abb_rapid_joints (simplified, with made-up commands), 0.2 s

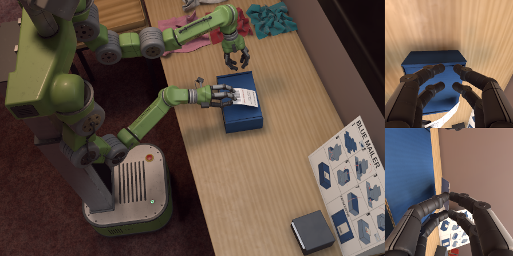R joints -38 -23 44 80 -43 -51 71, 590 11 917, 97 2 -24, 24 1 97, 0, tips 19 -5 147, 18 6 147, -18 4 147, -18 -8 146. L joints 3 17 54 40 57 -126 -135, 642 177 903, 17 -20 -96, 99 3 17, 13, tips 18 15 147, 18 -15 147, -18 -15 147, -18 15 147. Torso joints 667. Base. Camera 455 -977 2398, -2 50 -86, 99 -11 -9
T_ROB_R: MoveAbsJ [-37.7,-23.4,44.3,80.2,-43.2,-51.2,70.9], v10, fine, tool0;
T_ROB_R: g_MoveTo 0.0;
T_ROB_R: Set_thumb [18.5,-5.1,147.0];
T_ROB_R: Set_index [18.4,6.2,146.7];
T_ROB_R: Set_middle [-18.4,4.1,146.7];
T_ROB_R: Set_ring [-18.4,-7.6,146.2];
T_ROB_L: MoveAbsJ [3.3,16.9,54.1,39.8,57.0,-126.0,-134.6], v10, fine, tool0;
T_ROB_L: g_MoveTo 13.5;
T_ROB_L: Set_thumb [18.4,14.7,147.0];
T_ROB_L: Set_index [18.4,-14.8,146.5];
T_ROB_L: Set_middle [-18.4,-14.7,146.8];
T_ROB_L: Set_ring [-18.4,14.6,146.7];
Set_torso [667.1];
Set_base [0.0,0.0,0.0];

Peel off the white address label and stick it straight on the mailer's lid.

T_ROB_R: MoveAbsJ [-43.0,-19.1,42.3,77.2,-46.1,-57.3,77.8], v200, fine, tool0;
T_ROB_R: Set_thumb [18.5,4.3,142.4];
T_ROB_R: Set_index [18.4,-9.3,139.6];
T_ROB_R: Set_middle [-18.4,-6.9,141.7];
T_ROB_R: Set_ring [-18.4,5.8,140.0];
T_ROB_L: MoveAbsJ [3.3,16.8,54.2,39.8,57.0,-126.0,-134.6], v10, fine, tool0;
T_ROB_L: g_MoveTo 14.0;
T_ROB_L: Set_thumb [18.4,14.8,147.0];
T_ROB_L: Set_index [18.4,-15.3,147.0];
T_ROB_L: Set_middle [-18.4,-14.9,146.9];
T_ROB_L: Set_ring [-18.4,14.8,146.8];
Set_base [0.0,0.1,0.0];
